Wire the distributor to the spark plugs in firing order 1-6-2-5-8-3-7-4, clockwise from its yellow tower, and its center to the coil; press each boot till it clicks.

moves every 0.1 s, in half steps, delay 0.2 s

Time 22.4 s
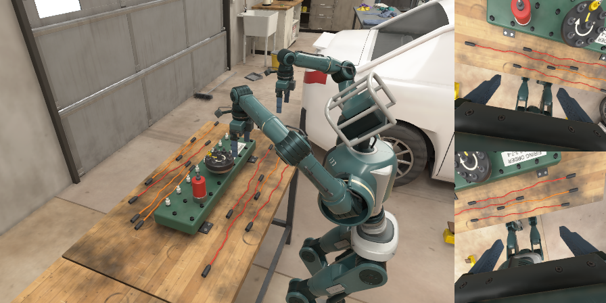C532 R553652585500600501540499592110e621621607 L504664519499600500540500592110e541626455

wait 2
L500502504502500499500
L501506513504500500500
L504512520506500499500
L506516528508500499500e501500506
L507520536510500498500e501498508
L510522544514500498500e499500509
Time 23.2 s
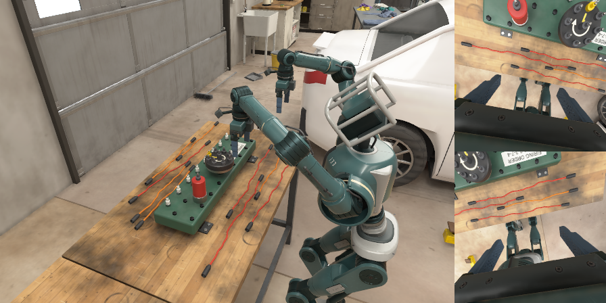C532 R553652585500600501540499592110e621621607 L505666521499600503540498591110e540626455

L512528549516500497500e495504509
L516530556518500497500e495504509
L519532564522498495500e494502511
L523534569524496494500e495504513
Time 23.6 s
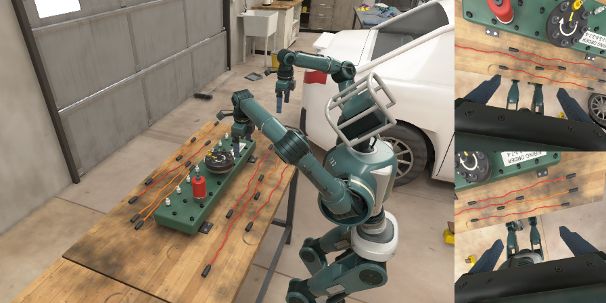C532 R553652585500600501540499592110e621621606 L507670530501599512540489591110e540627457

L524536572525494492500e495506513
L528536575528494490500e494506516
L531536578529492487500e494504516
L534534579529488487500e492506517
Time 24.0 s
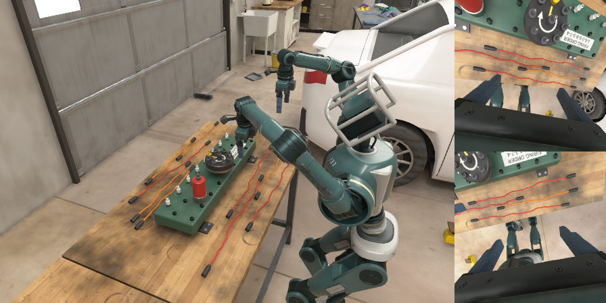C532 R553652585500600501540499592110e621621606 L511677544505596528537473589110e539627460

L536534578530484485500e492508517
L536534578532482482500e493508518
L534532575532478482500e493508518
L530532570531476480500e493508518
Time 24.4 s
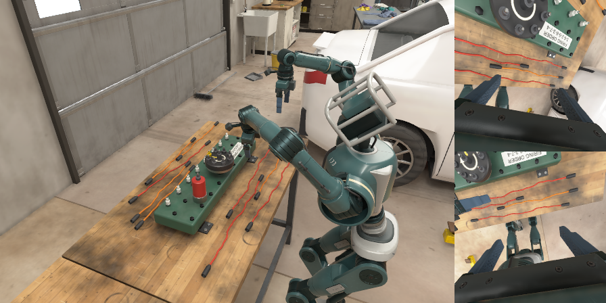C532 R553652585500600501540499592110e621621607 L518685561510587548527451583110e537629464

L528532564532472478500e493510520
L521530559530468478500
L516532552528464479500
L509532542527460477500
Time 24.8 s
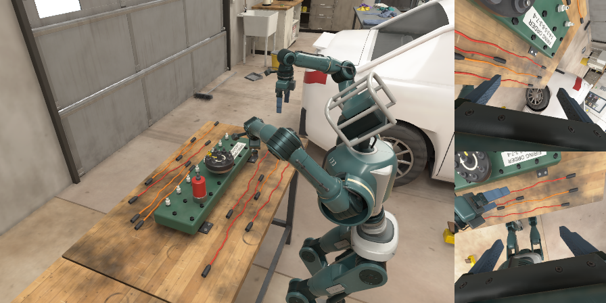C532 R553652585500600501540499592110e621621607 L525692576512572568505431572110e536630468

L502532536527458477500
L493528535525454476500
L485524541524448475500e498514546
L479520548525440472500e499520559
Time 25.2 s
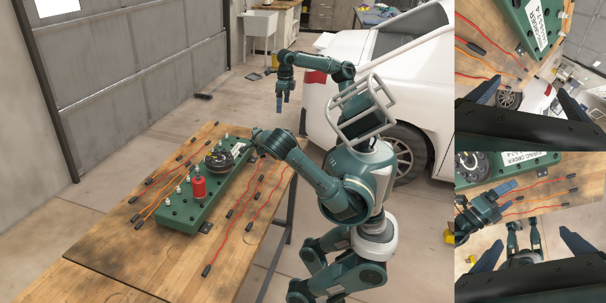C532 R553652585500600501540499592110e621621606 L527698585502556583475420555110e534633473

L475518554526434469500e503526573
L477520558525428467500e509532583
L485530550520426465500e517536591
L494542531517424462500e524538587
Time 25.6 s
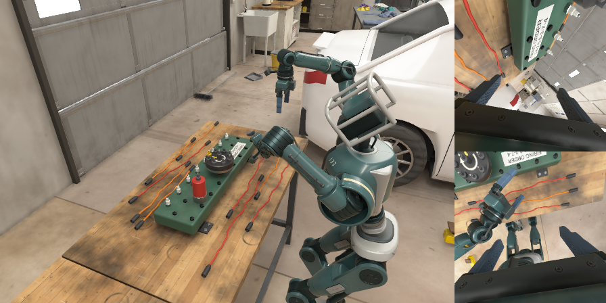C532 R553652585500600501540499592110e621621607 L524703595476543587441422522110e534637485

L497550508514422461500e527538578
L494552481511418460500e525534563
L485546459512414458500e520526546
L476536439518408455500e514516529
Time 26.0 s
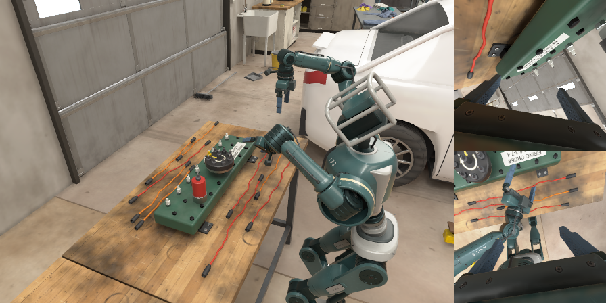C532 R553652585500600501540499592110e621621606 L522711602444544570423442475110e538645503

L470524426525404457500e508506514
L469514418529402461500e504500505
L475508417531402465500e501496497
L485504419530402470500e500494496
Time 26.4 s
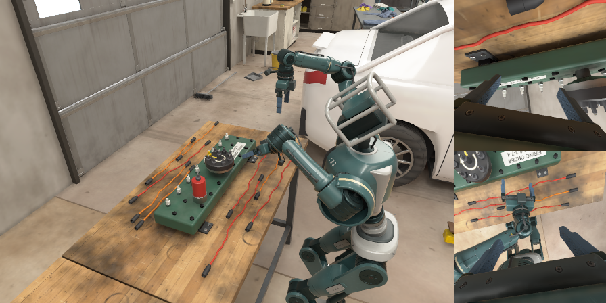C532 R553652585500600501540499592110e621621606 L517719591426559533443472423110e541649510

L498500425526406474500e500494496
L509500431523412477500e500494496
L519498437518418481500e499496494
L524496444513424484500e498498496
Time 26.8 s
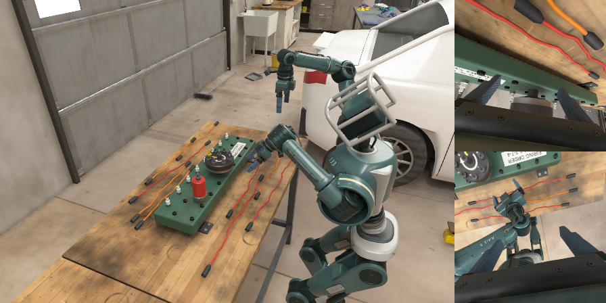C532 R553652585500600501540499592110e621621607 L514720574431573496504499400110e541648509

L530494452510432487500e498496496
L531490461508438488500e498496496
L532490467506444489500e499498498
L530490474502450490500e501498497
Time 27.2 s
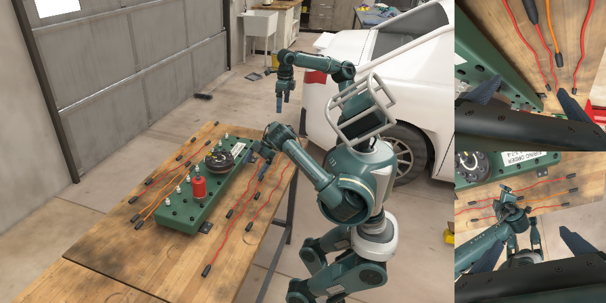C532 R553652585500600501540499592110e621621607 L518720562450582472556506418110e541647508

L528488479501458493500
L523488483500466496500
L520490485498472496500
L515492489498478496500
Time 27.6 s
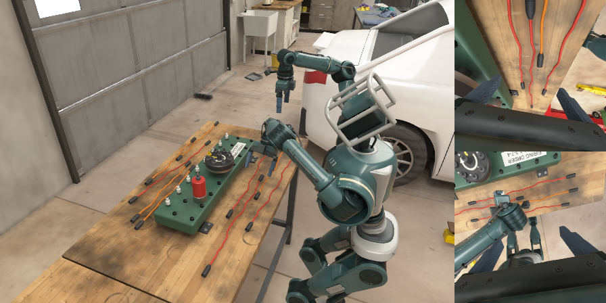C532 R553652585500600501540499592110e621621607 L525718556469586459583503444110e541646507

L511494495498484496500
L507496497
L504500498500498500500
hold
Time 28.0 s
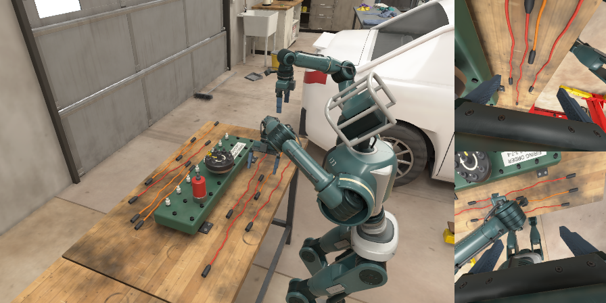C532 R553652585500600501540499592110e621621607 L528716554479586454591500459110e540647507

hold
hold
R500504504500498500500
R498512516502492499500
R497526534506486498500
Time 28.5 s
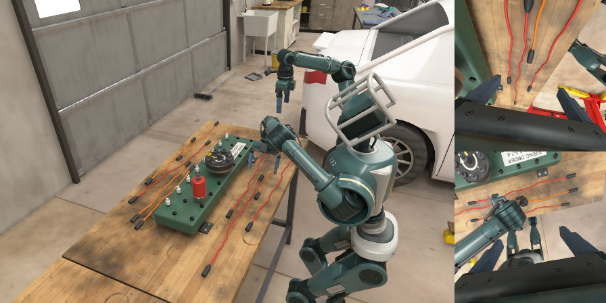C532 R553652585500600501540499592110e621621607 L529716554479586454591500459110e540647507

R496540552508478494500
R499554568512468493500
R501568582513458490500e501530539
R504578592516452487500
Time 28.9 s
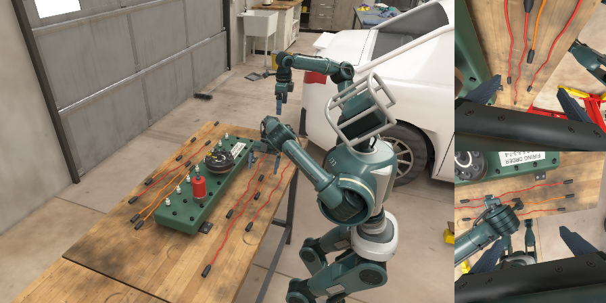C532 R553657591502600504531496595110e620623610 L529716554479586454591500459110e540647507

R509588596516446482500
R516594598515440480500
R522600597514436477500
R528600595512434473500
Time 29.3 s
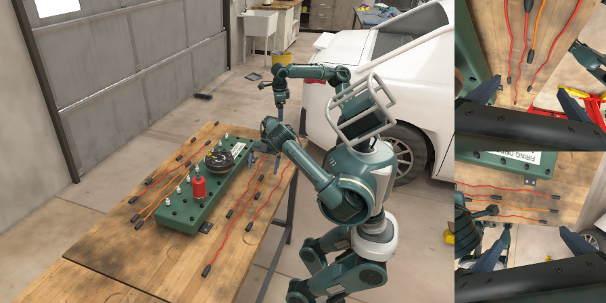C532 R554672610508598516497484599110e620631620 L529716554479587454591500459110e540647507

R530598585512432471500
R532592575509434470500
R536586563507438471500e519554535
R534576553505444472500e518552532
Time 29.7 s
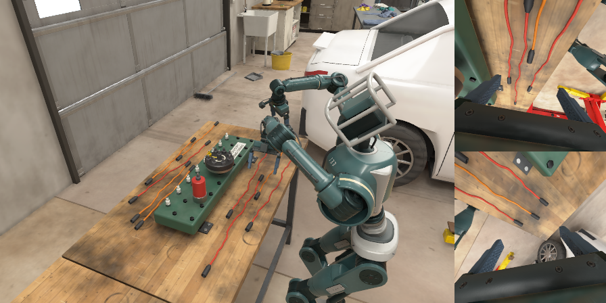C532 R559693629515594530449481584110e623643630 L529716554479587454591500459110e540647507

R532564543504450474500e519544524
R525552533504458479500e516534517
R521538524502468484500e514526513
R513524514502480488500e510516509
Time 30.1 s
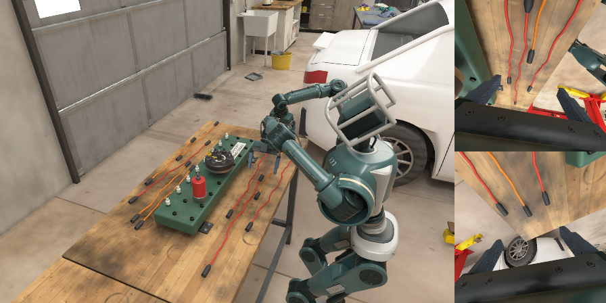C532 R566710641520589541417493555110e627653637 L529716554479586454591500459110e540647507

R507512506501490493500
hold
R500500500500500500500
hold
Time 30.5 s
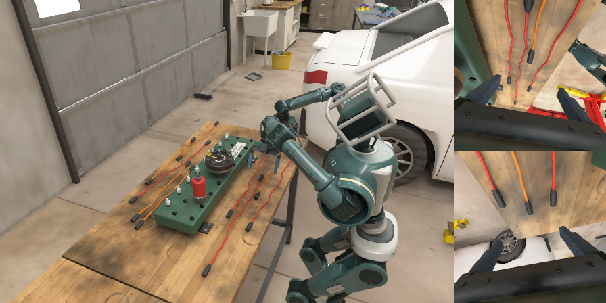C532 R569716644520587546409500541110e629657638 L529716554479586454591500459110e540647507

hold
R495514498498500501460 L498516494504502498460e496496491
R488532497498502501460 L497532488507502497460e488496481
R484546498496502502460 L495546483509502496460
R486554497496502502460e482532510 L496552486507502497460
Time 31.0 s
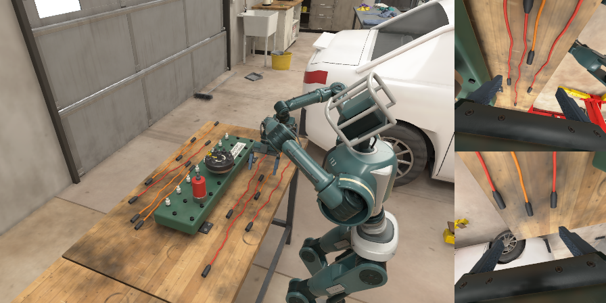C532 R568718644520587545409500541103e629657639 L528718553480587456591500459100e540646506

R503550501500500500460 L501550502498500501460
R519544503504498498460 L505542517490496502460e503544538
R519536503503498501465 L505536517490496502460e499550533
R507532501 L501532508496498502466e492538517
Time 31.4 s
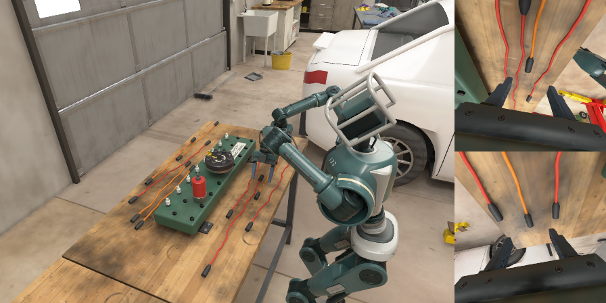C532 R567728644520587544409500541067e626662640 L528728552480588457591500458064e537649505

R500518500e500516504 L501520502
hold
hold
hold
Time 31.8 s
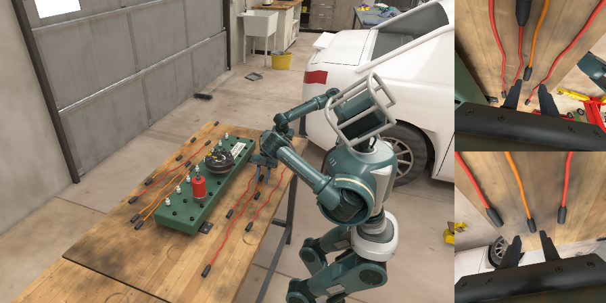C532 R569733644520587545409500541036e627666641 L529733554480587454592500460028e536657509

R501510508502500499500 L493506494
R503522516502498499500 L488516488
R504538524e505526507 L481528480e478518485
R506546528e506534508 L479536476e472528481
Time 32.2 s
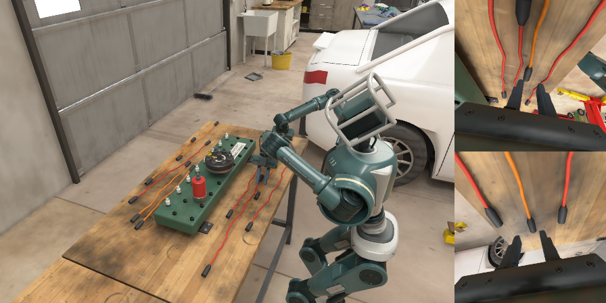C532 R569734645520587546409499541036e627666641 L528734553480587454592500460026e536657509

R506548524499500498500e505536507 L484538478e477526486
R504542515e502532506 L492534486e487520495
R504532509e502522504 L496526491e493514499
R502520506 L499520494
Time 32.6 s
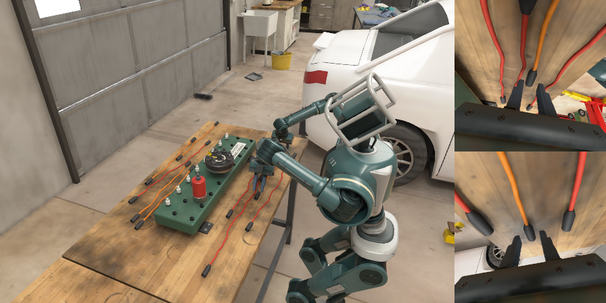C532 R570743650520586546408500540036e628672643 L524741549480587454592500460026e531661506

R501508502 L505510496
L511502495498502501497
R500502500 L509500496
L506502498500500500500
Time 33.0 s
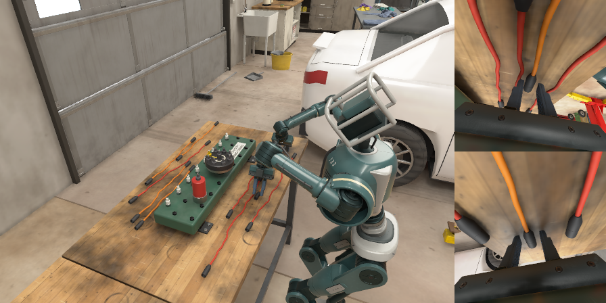C532 R570747651520586546408500540036e628676643 L525745547480587454592500460026e530663506

L500510500
R500502500500500500464 L500518500500500500477
L500514500
hold
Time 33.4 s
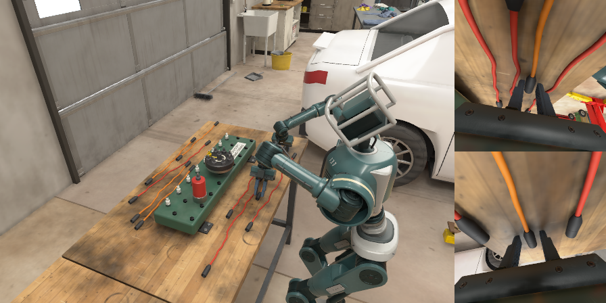C532 R570747651520586546408500540036e628676643 L525746547480587454591500459019e530663506

hold
hold
hold
R500500500
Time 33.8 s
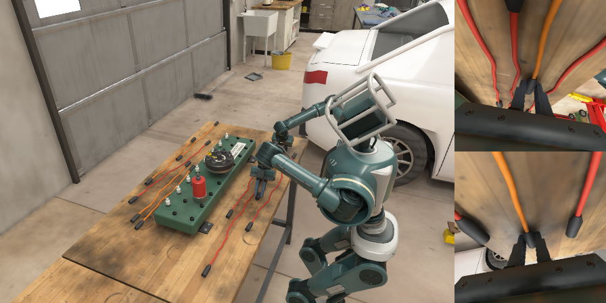C532 R570747651520586546408500540018e628676643 L525746547479586454591501459017e530664506

R500496500 L502504499501500497500
R498488496498500501500 L501496497503500497500
R497472488494500502500 L502480490506500498500
R497458473493500503500 L501462478507500497500
R499450446493500503500 L501450456509500496500
R496446419491500504500 L499444433509500496500e480442417
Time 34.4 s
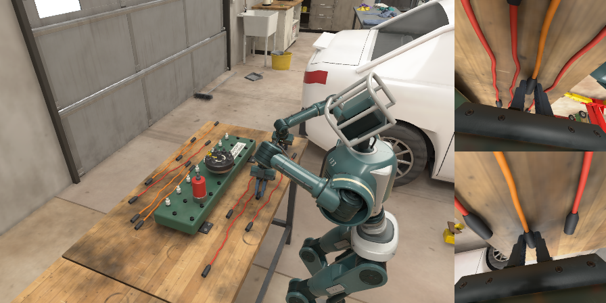C532 R570743650519588544408500540018e629675643 L526743546480588456591500459017e529662504

R492442386489500505500 L500442404509498496500e480438391
R492440364489500505500 L503442386508498494500e483442368
R493448353490500502500 L503448375508500494500e490454354
R495456356492500501500 L502454377507500495500e501468356
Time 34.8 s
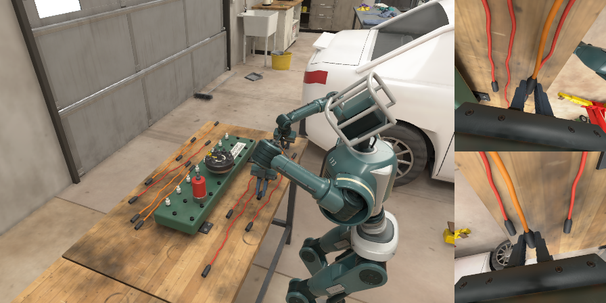C532 R569732631516591538408499540018e628671642 L526732530483591463591501459017e525651487

R497470386494500501500 L502468403505500496500e508482386
R497480423494502501500 L502480434
R497490462 L501490467
R499498487
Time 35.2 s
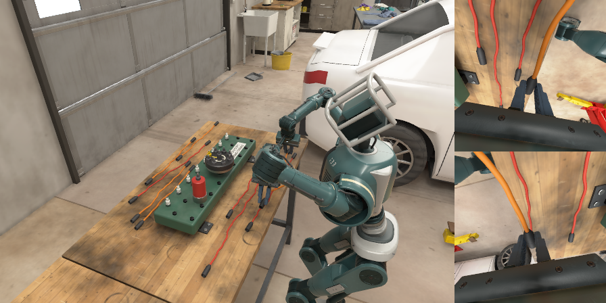C532 R568723605514593535408500539018e615663638 L526724507485594468591500459017e525644458

hold
hold
hold
B501498496
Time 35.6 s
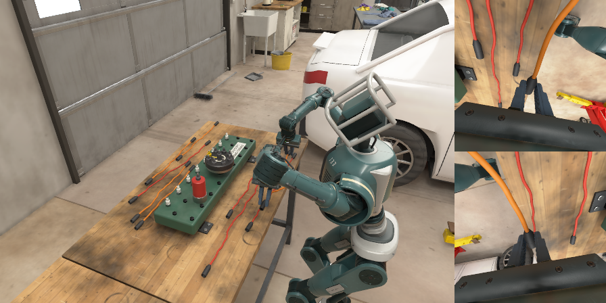C532 R568723602515593533408500540018e612662636 L526723505485593467591500459017e525643454

B502495489
B504490480
B506486471
B507482463
B508479456
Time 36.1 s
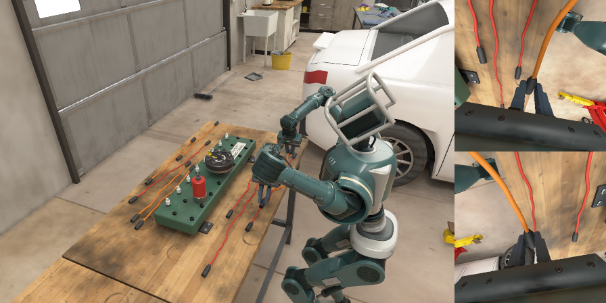C532 R571723605516593533410500543018e616662639 L526723510484593468590500457017e524643459

B510476449
B511473442
B512469436
B512466431
